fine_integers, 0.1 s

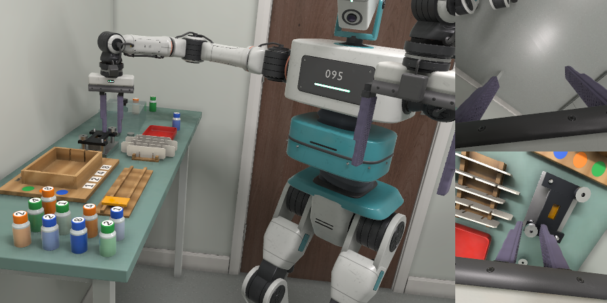R 418 -575 63, 0 0 -100, 79 -61 0, 33. L 445 294 229, 0 0 -100, 0 100 0, 128. Base. Camera 1091 481 457, -71 -61 -34, -67 74 9
41810,-57485,6315,28186,13861,-62,3309,44528,29375,22935,2,31410,4,12800,0,0,0

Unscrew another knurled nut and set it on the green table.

41813,-57514,6330,30791,6280,-63,3309,44525,29376,22928,2,31410,5,12800,1,-2,-3
